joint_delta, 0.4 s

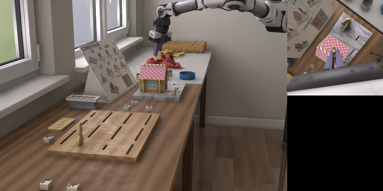R joints -56 110 103 91 66 62 14, 827 72 209, 21 -19 -96, -68 -74 0, 7. Torso joints 652. Base. Camera 497 1990 511, 20 -95 -26, -98 -20 0

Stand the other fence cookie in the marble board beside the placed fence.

R505495476531572558258501 B500500500
